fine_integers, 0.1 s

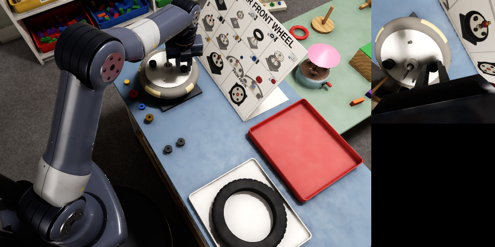R 556 260 104, -1 0 -100, 92 -39 -1, 24. Base. Camera 249 -266 843, 24 41 -88, 86 -51 0
55640,25999,10437,-26129,-17382,78,2370,0,0,0

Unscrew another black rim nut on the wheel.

55669,25951,10438,-21990,-22287,92,12,3,6,1
